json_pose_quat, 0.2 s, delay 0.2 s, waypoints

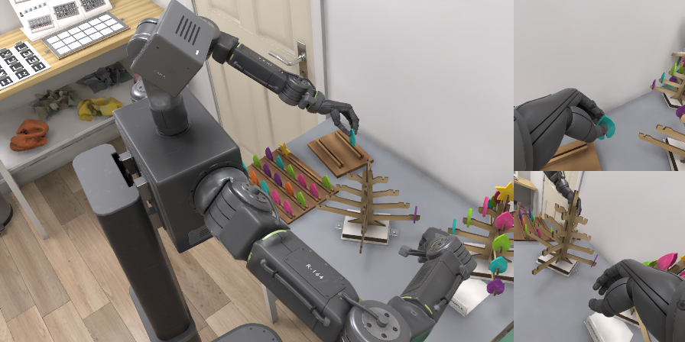R 445 -298 142, -10 28 -95, 78 61 10, 14, tips 12 28 104, 18 55 105, 4 55 105, -10 61 102, -23 63 92. L 559 123 159, 0 -67 -74, -99 9 -9, 0, tips 11 -34 103, 18 -47 105, 5 -47 105, -10 -61 102, -23 -63 92. Base. Camera -123 -820 1139, 27 68 -69, 87 -48 -13
{"right": {"position": [0.445, -0.298, 0.142], "rotation": [0.105, -0.426, -0.892, -0.109], "gripper": 0.014, "thumb": [0.012, 0.028, 0.104], "index": [0.018, 0.055, 0.105], "middle": [0.004, 0.055, 0.105], "ring": [-0.010, 0.061, 0.102], "little": [-0.023, 0.063, 0.092]}, "left": {"position": [0.559, 0.123, 0.159], "rotation": [0.235, 0.619, -0.699, 0.269], "gripper": 0.000, "thumb": [0.011, -0.034, 0.103], "index": [0.018, -0.047, 0.105], "middle": [0.005, -0.047, 0.105], "ring": [-0.010, -0.061, 0.102], "little": [-0.023, -0.063, 0.092]}, "base": [0.000, 0.000, 0.000]}

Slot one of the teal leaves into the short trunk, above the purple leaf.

{"right": {"position": [0.445, -0.299, 0.142], "gripper": 0.015, "index": [0.017, 0.055, 0.105]}, "left": {"position": [0.591, 0.064, 0.185], "rotation": [0.255, 0.553, -0.753, 0.249], "thumb": [0.012, -0.041, 0.101], "index": [0.018, -0.044, 0.104], "middle": [0.004, -0.045, 0.103], "ring": [-0.010, -0.062, 0.102], "little": [-0.023, -0.064, 0.092]}}
